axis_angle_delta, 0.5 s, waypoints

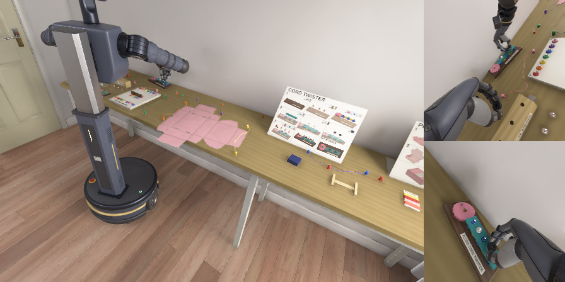R 617 -129 59, 0 0 -100, 100 -5 0, 18, tips 15 30 124, 24 62 125, 6 63 125, -10 40 66, -21 39 59. L 520 170 133, 1 0 -100, -70 71 -1, 19, tips 15 -30 125, 24 -63 125, 6 -64 126, -9 -41 62, -21 -39 57. Base. Camera -1022 -819 723, 80 12 -59, 20 -98 8

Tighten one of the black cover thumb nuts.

right position: 0.0 0.1 -0.5; rotation: 0.01 0.00 -1.00 18.5; gripper: 0.1; thumb: 0.2 2.0 -0.7; index: -0.2 -1.1 -0.3; middle: 0.0 -1.1 -0.4; ring: 0.0 0.0 -0.6; little: 0.1 0.0 -0.4
left position: 0.0 0.0 0.0; rotation: 0.19 0.42 0.89 0.5; gripper: 0.4; thumb: 0.0 -0.3 -0.1; index: 0.0 0.2 -0.1; middle: 0.0 0.2 0.0; ring: 0.0 0.0 0.0; little: 0.0 0.0 0.0
base: 0.0 0.0 0.0
